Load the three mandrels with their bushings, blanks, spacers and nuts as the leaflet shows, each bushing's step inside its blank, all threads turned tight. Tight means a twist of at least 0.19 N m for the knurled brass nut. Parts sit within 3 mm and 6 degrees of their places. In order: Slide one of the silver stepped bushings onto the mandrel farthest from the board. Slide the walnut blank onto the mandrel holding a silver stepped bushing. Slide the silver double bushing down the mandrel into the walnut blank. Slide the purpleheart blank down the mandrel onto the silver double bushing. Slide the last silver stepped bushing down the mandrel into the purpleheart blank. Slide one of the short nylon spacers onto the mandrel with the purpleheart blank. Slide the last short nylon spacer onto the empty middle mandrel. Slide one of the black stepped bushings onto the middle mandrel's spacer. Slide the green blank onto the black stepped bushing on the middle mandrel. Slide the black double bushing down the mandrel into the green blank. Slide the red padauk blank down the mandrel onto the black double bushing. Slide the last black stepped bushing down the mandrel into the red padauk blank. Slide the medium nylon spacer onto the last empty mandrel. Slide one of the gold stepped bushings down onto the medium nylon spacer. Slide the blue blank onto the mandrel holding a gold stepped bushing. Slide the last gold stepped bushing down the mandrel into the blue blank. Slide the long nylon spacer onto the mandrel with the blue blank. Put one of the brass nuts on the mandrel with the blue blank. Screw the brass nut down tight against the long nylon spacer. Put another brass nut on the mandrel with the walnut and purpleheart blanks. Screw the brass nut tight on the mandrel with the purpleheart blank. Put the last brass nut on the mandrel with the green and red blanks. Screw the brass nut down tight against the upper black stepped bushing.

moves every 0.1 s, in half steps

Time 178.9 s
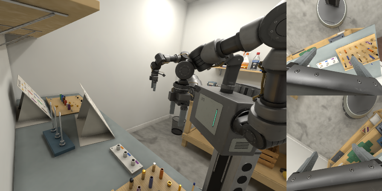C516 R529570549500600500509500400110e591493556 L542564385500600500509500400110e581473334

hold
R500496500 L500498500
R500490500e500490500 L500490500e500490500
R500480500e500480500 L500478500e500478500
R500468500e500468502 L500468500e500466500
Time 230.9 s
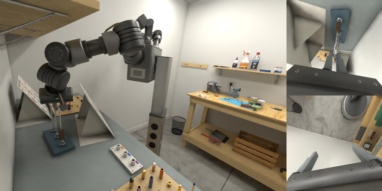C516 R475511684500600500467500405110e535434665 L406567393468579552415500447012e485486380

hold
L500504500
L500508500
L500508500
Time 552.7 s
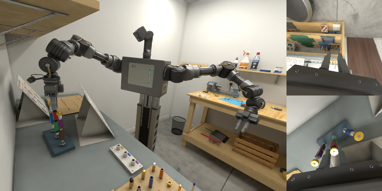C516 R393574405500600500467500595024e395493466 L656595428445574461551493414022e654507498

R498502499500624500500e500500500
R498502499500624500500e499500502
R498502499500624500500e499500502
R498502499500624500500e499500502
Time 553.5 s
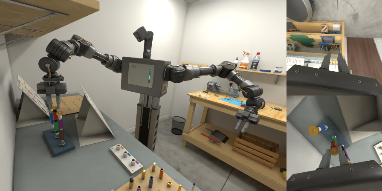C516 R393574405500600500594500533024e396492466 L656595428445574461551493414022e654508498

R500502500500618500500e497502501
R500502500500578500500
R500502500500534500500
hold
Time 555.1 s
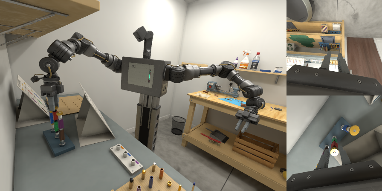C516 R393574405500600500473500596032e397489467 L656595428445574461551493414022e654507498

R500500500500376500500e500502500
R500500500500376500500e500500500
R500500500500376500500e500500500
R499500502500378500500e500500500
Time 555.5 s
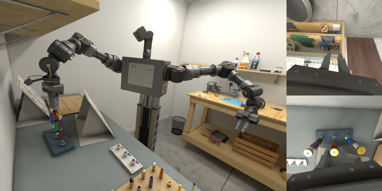C516 R393574405500600500411500545032e397489467 L656595428445574461551493414022e654507498

R499500502499376502500e497502501
R500500500499376502500e497502501
R500500500500376500500
R500500500500376500500e501498498
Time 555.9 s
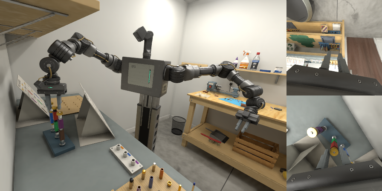C516 R393574405500600500407500464032e397489467 L656595428445574461551493414022e654508498

R500498500500376500500e500500500
R500500500500378500500e498504499
R497500501500376500500e503496499
R500500500500376500500e503496499
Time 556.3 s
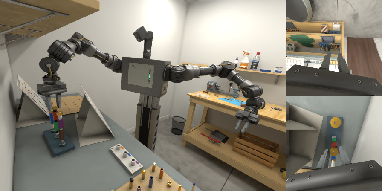C516 R393574405500600500464500407032e397489467 L656595428445574461551493414022e654508498

R499500502500390500484
R502500501500470500500
R500500500500556500500
R500500500500610500500
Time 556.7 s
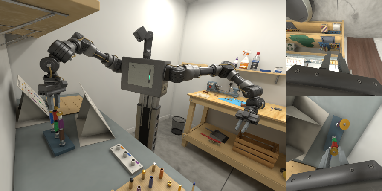C516 R393574405500600500471500404024e397489467 L656595428445574461551493414022e654508498

R498502499500624500500
R498502499500626500500
R498502499500626500500e498508499
R500502500500624500500
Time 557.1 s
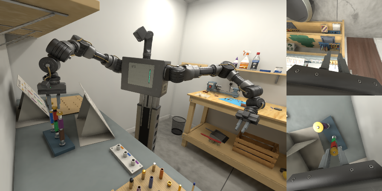C516 R393574405500600500409500458024e395493466 L656595428445574461551493414022e654508498

R500502500500624500500e499500502
R500502500498624499500e497498501
R500502500498624499500e499494502
R500502500498624499500e497500501
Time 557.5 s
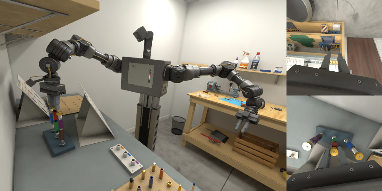C516 R393574405500600500404500529024e395492466 L656595428445574461551493414022e654508498

R500502500500624500500e500502500
R500502500500624500500e500502500
R500502500498624499500e497500501
R500502500498624499500e497502501
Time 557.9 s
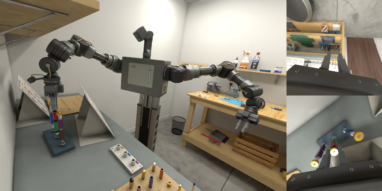C516 R393574405499600500458500591024e396493466 L656595428445574461551493414022e654508498

R500502500498624499500e497500501
R500502500498624499500e497500501
R500502500498624499500e497500501
R500502500498624499500
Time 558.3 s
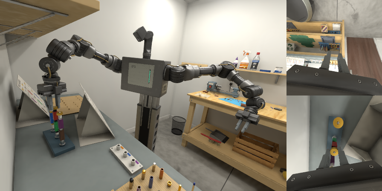C516 R393574405500600500539500592024e396493466 L656595428445574461551493414022e654508498

R500502500498624499500e496504500
R500502500498624499500e497498501
R500502500498624499500e497498501
R500502500500624500500e501502498
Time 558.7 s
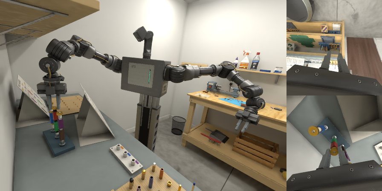C516 R393574405500600500597500523024e395493466 L656595428445574461551493414022e654508498

R500502500500616500500e500500500
R500502500500578500500
hold
hold
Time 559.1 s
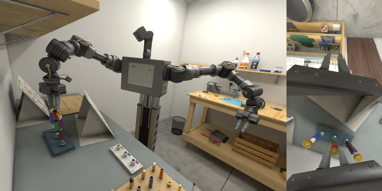C516 R393574405500600500598500478024e395493466 L656595428445574461551493414022e654508498

R498502499500500500500
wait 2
R498502499500454500510
R498502499500406500508e508476506
R498502499500378500500
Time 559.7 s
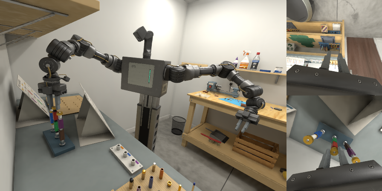C516 R393574405500600500600500505026e396492466 L656595428445574461551493414022e654508498

R500500500500374500500e506484502
R500498500500376500500e499496502
R498500499500376500500e497502501
R497500501500376500500e500502500
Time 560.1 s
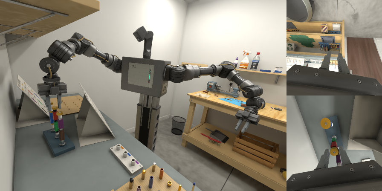C516 R393575405500600500562500578032e397490467 L656595428445574461551493414022e654508498

R500500500500376500500
R500500500500376500500e500500500
R500498500500378500500e498502499
R500498500500378500500e496506500
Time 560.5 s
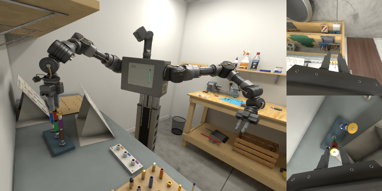C516 R393574405500600500484500599032e397490467 L656595428445574461551493414022e654507498

R500500500499376502500
R500502500499376502500e500498500
R500500500500376500500e500500500
R499500502500376500500e498504499
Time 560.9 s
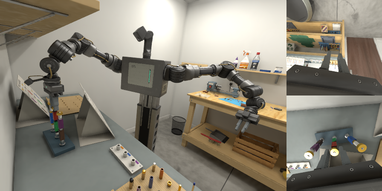C516 R393575405500600500416500554032e397489467 L656595428445574461551493414022e654507498

R497500501500376500500e500500500
R498500499500376500500e500502500
R500498500500376500500e501500498
R502500501500378500500e500500500
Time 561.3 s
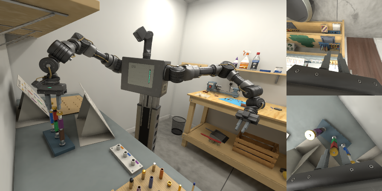C516 R393575405500600500404500473032e397490467 L656595428445574461551493414022e654508498

R500500500500378500500e500500500
R499500502500376500500e498502499
R499500502500376500500e498502499
R500500500500376500500
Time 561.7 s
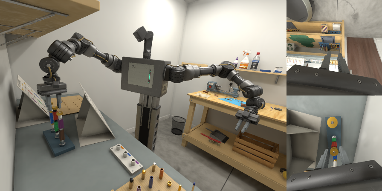C516 R393574405500600500446500416032e396490467 L656595428445574461551493414022e654508498

R500500500500392500484
R500498500500468500500
R500500500500556500500
R500500500500610500500
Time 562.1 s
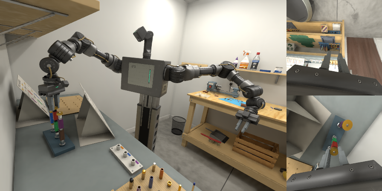C516 R393574405500600500489500401024e397489467 L656595428445574461551493414022e654508498

R500500500500624500500
R500500500500624500500
R500500500500626500500e494514498
R501500498500624500500e500504500
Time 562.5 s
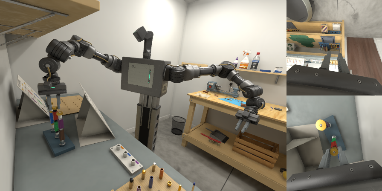C516 R393574405500600500414500449024e395493466 L656595428445574461551493414022e654508498

R501500498500624500500e503500499
R499500497500624500500e501498503
R499500497498624499500e497498501
R499500497500624500500e498500504
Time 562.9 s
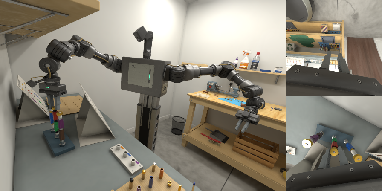C516 R393575405500600500404500529024e396493466 L656595428445574461551493414022e654508498

R498500499500624500500e497502501
R498500499500624500500e499500502
R498500499500624500500
R498500499500624500500e497504501
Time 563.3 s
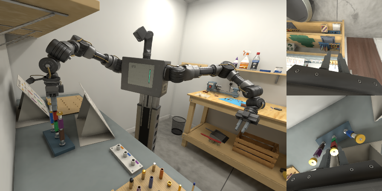C516 R393575405500600500449500586024e395494466 L656595428445574461551493414022e654508498

R498500499500624500500e499498502
R498500499500622500500e501494503
R498500499500624500500e499500502
R498500499500624500500e499500502
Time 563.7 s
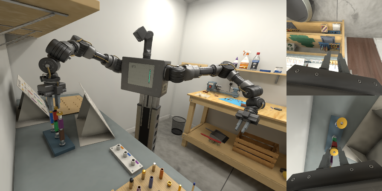C516 R393575405500600500539500592024e395493466 L656595428445574461551493414022e654508498

R498500499500624500500e502496501
R498500499500624500500e502496501
R498500499500624500500e497502501
R498500499500624500500e497504501
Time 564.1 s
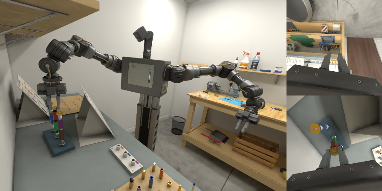C516 R393575405500600500591500542024e395493466 L656595428445574461551493414022e654508498

R499500502500616500500e499498502
R499500502500576500500
R499500502500534500500
hold
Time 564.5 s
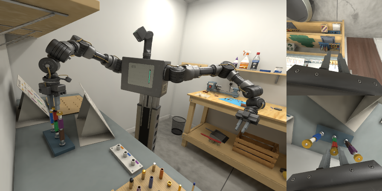C516 R393575405500600500598500478024e395493466 L656595428445574462551493414022e654508498

hold
hold
R500500500500458500510
R500500500500414500508
